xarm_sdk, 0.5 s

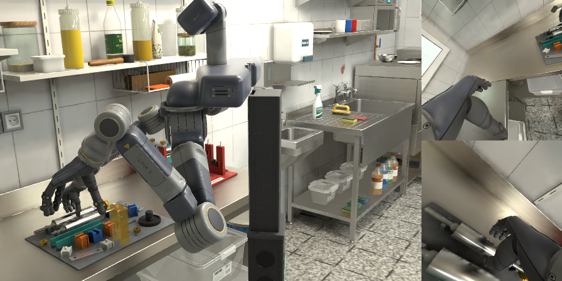R 656 -165 58, 0 1 -100, 87 -49 0, 50, tips 15 14 124, 21 79 125, 4 80 125, -13 80 122, -28 83 109. L 282 460 363, 0 0 -100, -100 0 0, 96, tips 15 12 123, 21 -106 124, 4 -106 125, -13 -107 122, -28 -104 102. Base. Camera -209 1326 768, 19 -95 -26, -98 -19 -3
right.set_servo_cartesian([656.3, -165.3, 58.0, -180.0, -0.5, 60.4])
right.set_gripper_position(447)
right.move_thumb(15.1, 13.9, 124.4)
right.move_index(20.6, 79.3, 125.1)
right.move_middle(4.0, 79.5, 125.4)
right.move_ring(-12.5, 80.4, 121.9)
right.move_little(-27.6, 82.5, 109.3)
left.set_servo_cartesian([282.2, 459.6, 363.0, 179.8, -0.1, -90.0])
left.set_gripper_position(850)
left.move_thumb(15.1, 12.0, 123.1)
left.move_index(21.1, -105.7, 124.2)
left.move_middle(4.0, -106.2, 125.3)
left.move_ring(-12.5, -106.9, 121.5)
left.move_little(-28.1, -104.4, 102.2)
base.move(0.0, 0.0, 0.0)

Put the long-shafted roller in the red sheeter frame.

right.set_servo_cartesian([656.3, -165.9, 37.9, -180.0, -0.5, 60.4])
right.set_gripper_position(450)
right.move_thumb(15.2, 13.7, 124.4)
right.move_index(20.5, 79.5, 125.1)
right.move_middle(4.0, 79.6, 125.4)
right.move_ring(-12.5, 80.6, 121.9)
right.move_little(-27.6, 82.7, 109.3)
left.set_servo_cartesian([282.3, 459.8, 362.9, 179.8, 0.0, -90.0])
